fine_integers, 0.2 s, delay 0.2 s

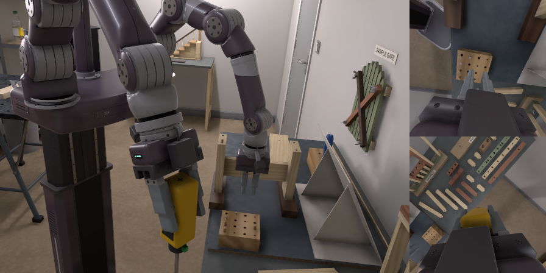R 586 -320 1249, 39 -6 -92, -15 -99 0, 46. L 462 166 1005, -1 1 -100, 88 47 -1, 20. Base. Camera 848 -664 1572, -51 76 -41, 81 58 6
58626,-32001,124853,30420,-2304,6246,4602,46216,16598,100541,-16117,-26761,-35,1964,0,0,0

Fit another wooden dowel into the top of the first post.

58706,-32005,124844,30427,-2298,6209,3627,51167,13729,95005,-16221,-26914,9,1964,-6,17,0
